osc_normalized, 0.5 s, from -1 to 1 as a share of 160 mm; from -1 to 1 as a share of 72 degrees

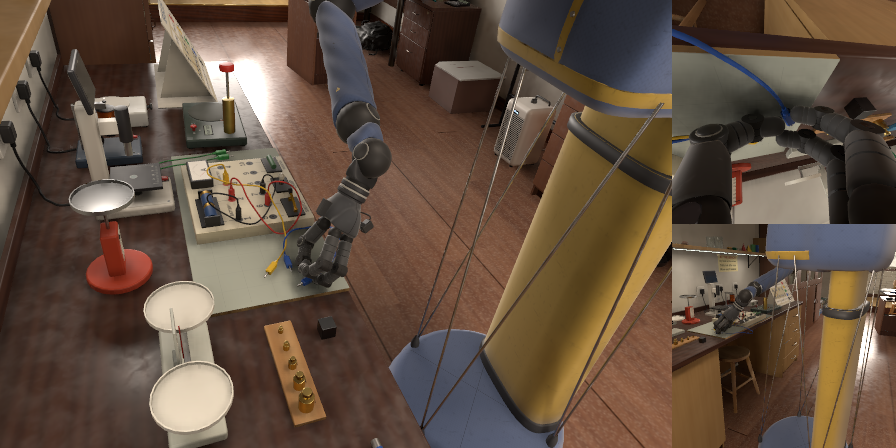R 568 44 782, 51 34 -79, -23 94 26, 0, tips 0 -11 157, 15 17 162, -15 1 156. Base. Camera 733 730 1431, -24 -77 -59, -97 23 9

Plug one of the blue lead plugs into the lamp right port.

[-0.006, -0.002, 0.225, 0.000, 0.000, 0.000, 1.00, 0.000, -0.050, 0.039, 0.000, 0.028, 0.019, 0.000, 0.036, 0.026, 0.000, 0.000, 0.000]
